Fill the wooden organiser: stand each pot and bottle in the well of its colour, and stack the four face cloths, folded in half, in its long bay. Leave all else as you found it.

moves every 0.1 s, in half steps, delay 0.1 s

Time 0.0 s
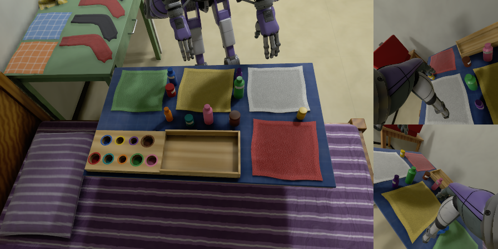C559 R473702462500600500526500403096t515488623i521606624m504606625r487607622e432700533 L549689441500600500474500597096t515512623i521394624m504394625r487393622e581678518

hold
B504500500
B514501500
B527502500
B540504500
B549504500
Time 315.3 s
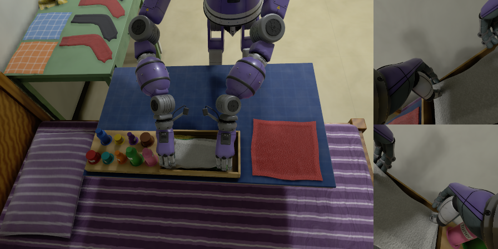C559 R455732344499597477496477403024t515527624i521566625m504566625r487565621e438663446 L502732340497597477513524596025t515473624i521434625m504433626r487435622e548664431

R500498490487500501500 L500496490487500501500
R500490493490500500500 L499490492490500503500t501498500
R501486496493500500500t500501500 L501488496494500501500e521498491
R500482497497500500500 L501484498
R499484502 L502482501
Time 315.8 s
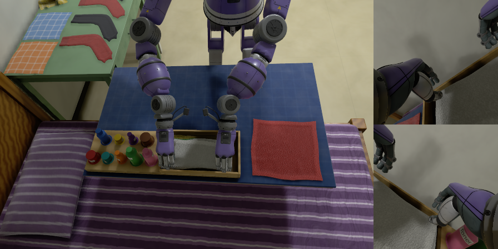C559 R455730342499595469496469405024t515528625i521566625m504566625r487566621e438665448 L502730338496595469513531594024t515472624i521434625m504434625r487434622e550664431

R501472506503500500500e480480500 L500472503503500500500e535490486
R504462508504500501500e474472501 L503462507504500501500e545482478
R513456512504500501500 L516458512507500500500e560482479
R531464515506500499500 L533466516508502499500
R552476517508500499500 L552476517507502500500
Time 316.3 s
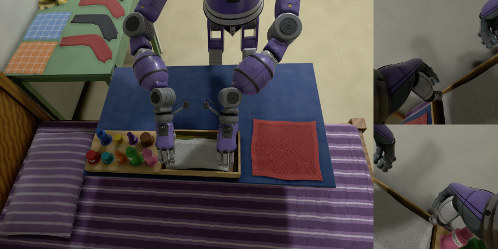C559 R457721345499596472496472404024t515528625i521566625m504566625r487566621e433661449 L504721340497596473513527595024t515472624i521434625m504434625r487434622e561661426

R566492518508500499500t500497500i500502500m500502500r500503500 L566492518507500500500t500503500i500497500m500497500r500497500
R572500517507500500500t500492500i500508500m500508500r500508500 L572502517508500499500t500509500i500491500m500491500r500491500
R576502518507500500500t500487500i500513500m500513500r500512500 L575502519508500499500t500514500i500486500m500486500r500486500e576494503
R574502517507500500500t500484500i500516500m500515500r500513501 L573500518507500500500t500516500i500485500m500485500r500484500
R573502518507500500500m500511500r500512500e530502482 L574500517508500499500
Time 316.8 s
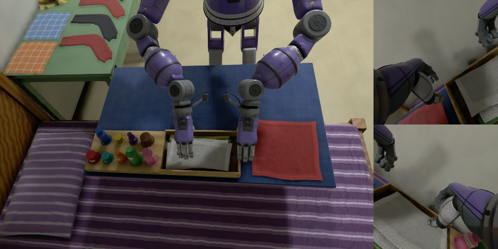C559 R476719349499598479496479402044t515518625i521576625m504577626r487576622e436662446 L523719345497598479513521597046t515483624i521422625m504422625r487422622e583661426

R575502519507500500500i500506500 L575502519508500499500m500495500
R573500518507500500500 L573502518508500499500
R573502518508500499500 L573502518508500499500
R573502518508500499500 L573502518507500500500
R573504518507500500500 L573504518507500500500e558484519
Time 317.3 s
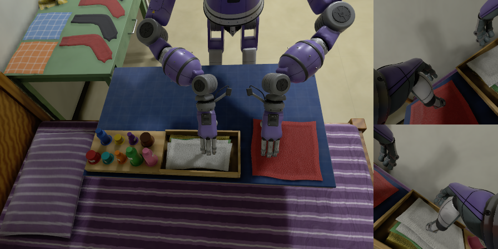C559 R496719355500599486496486401061t515509625i521585625m504585625r487586622e446663442 L543719350498599486513514598061t515491624i521415625m504415625r487414622e601659430

R573504515507500500500 L573504515508500499500
R572508513507500500500e553502481 L573506511507502497500
R573512511506502499500e557500482 L574512507506502499500
R572514510506502499500 L573516505507502500500
R573516508506502499500 L574518504507504500500
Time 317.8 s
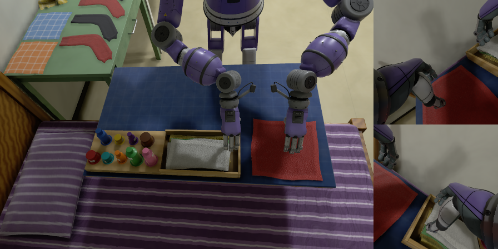C559 R517722359500600492495492400061t515509625i521585625m504585625r487586621e460665437 L563722354499600492515508599061t515491624i521415625m504415625r487414622e615655435

R575518509504504501500 L575518502506504499500
R573518508504504501500 L574518504506502499500
R564520507504502501500 L564520504506502499500
R554524507506502499500e561490497 L555524503504502498500
R536530504e545488496 L539530501503502500500
